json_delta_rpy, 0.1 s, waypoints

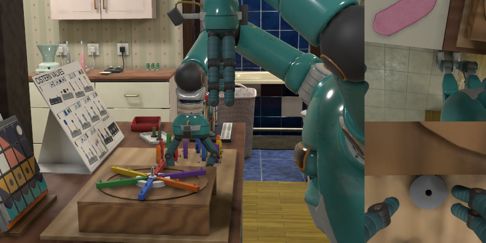R 414 -154 52, 0 -1 -100, 100 -2 0, 59, tips 0 -39 146, 12 38 147, -12 37 147. L 345 296 324, 0 0 -100, 0 -100 0, 126, tips 0 75 145, 12 -74 147, -12 -74 147. Base. Camera 353 1223 466, 6 -98 -20, -100 -6 -2

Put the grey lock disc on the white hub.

{"right": {"position": {"x": 0.4, "y": 0.0, "z": -3.8}, "rotation": {"roll": 0.0, "pitch": -0.1, "yaw": -1.1}, "thumb": {"thumb_x": 0.0, "thumb_y": -0.3, "thumb_z": 0.0}, "index": {"index_x": 0.0, "index_y": 0.2, "index_z": 0.0}, "middle": {"middle_x": 0.0, "middle_y": -0.1, "middle_z": -0.2}}, "left": {"position": {"x": 0.7, "y": 0.1, "z": -0.4}, "rotation": {"roll": 0.0, "pitch": 0.1, "yaw": 0.0}}}
